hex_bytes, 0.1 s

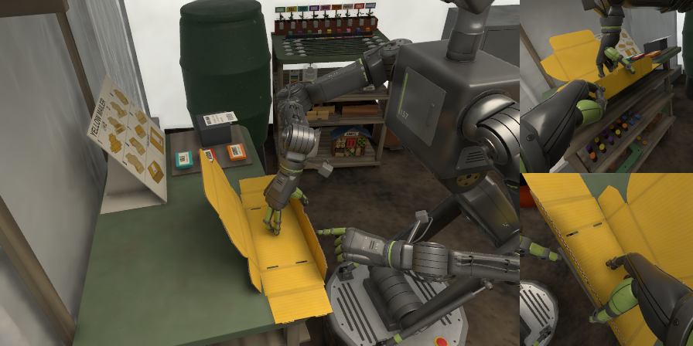R 58 688 739, 24 95 19, -75 31 -58, 96, tips 15 -9 123, 24 106 124, 6 107 125, -10 40 66, -21 39 60. L 178 706 640, -34 79 50, 85 49 -19, 0, tips 26 -82 90, 22 -111 122, 5 -37 69, -9 -34 63, -20 -35 59. Base. Camera 1504, -2 59 81, 100 3 0

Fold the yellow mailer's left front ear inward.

80080080080080080000080080080080080080080080080080080080080080080079E8227B77C98E37C8FFF800800800800800800800800800800800800800800800800800800
